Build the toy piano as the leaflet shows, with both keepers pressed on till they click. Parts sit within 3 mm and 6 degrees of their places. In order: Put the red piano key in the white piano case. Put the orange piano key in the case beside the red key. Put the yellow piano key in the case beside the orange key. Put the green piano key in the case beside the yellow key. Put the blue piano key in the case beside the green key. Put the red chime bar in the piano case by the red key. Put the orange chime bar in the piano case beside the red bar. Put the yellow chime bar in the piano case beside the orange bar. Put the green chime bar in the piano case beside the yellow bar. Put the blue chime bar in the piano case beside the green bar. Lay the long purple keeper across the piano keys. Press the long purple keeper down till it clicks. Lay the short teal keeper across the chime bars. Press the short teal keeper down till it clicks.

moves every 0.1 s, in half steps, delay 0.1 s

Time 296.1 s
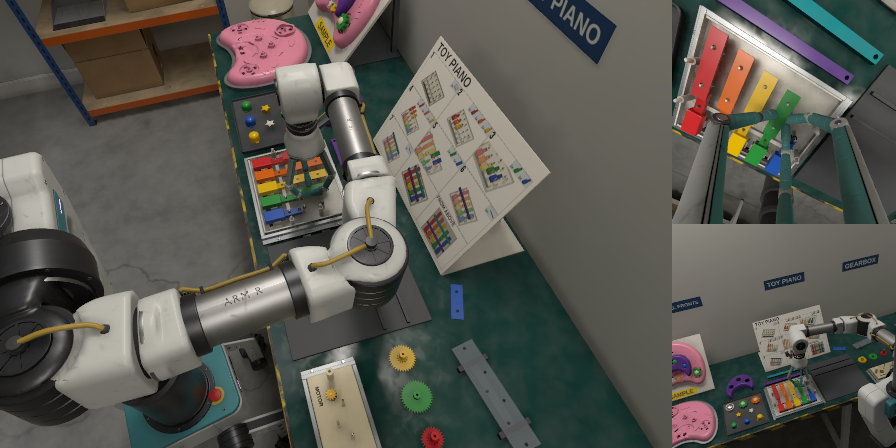C555 R474689411498600505527506404014t500483699i505509698m491509697e501621322

Rt500494500i515503502m489503502
Rt500493500i514504502m489503502
Rm494503501
Rt500499500i502501500
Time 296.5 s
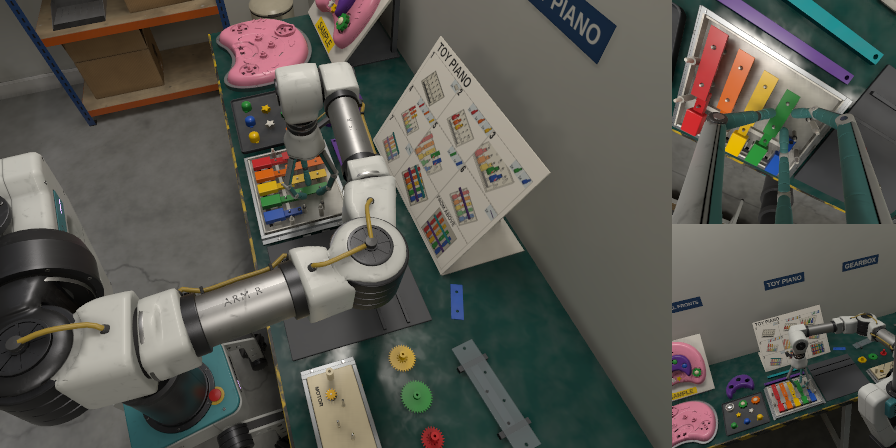C555 R474689411498600505527506404034t500476699i520512700m480511699e501621322

hold
R497496499m501500500
R497480499
R502464495500498500500t500497500i503501500m498502500
R523456469500486500500t500496500i504502500m496502500
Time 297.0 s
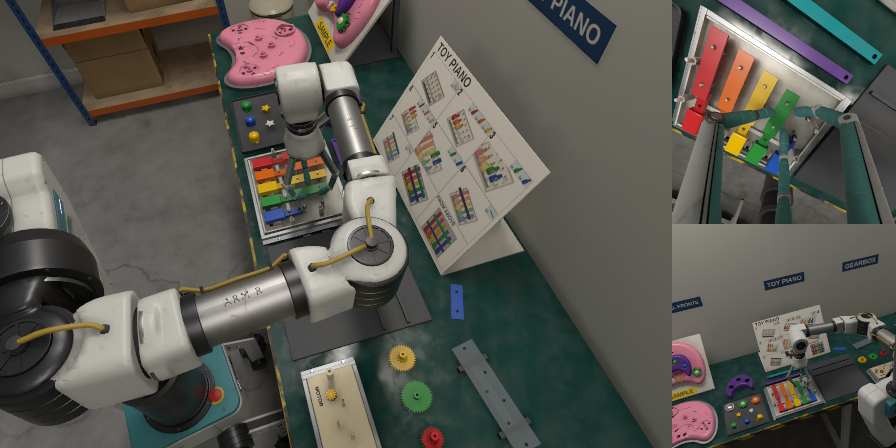C555 R475687410498600505527506404036t500475699i521512700m479512699e501620321

R549462436499472498500
R578476403497458499500i501501500
R599490382497450499500
R610498372497444499500
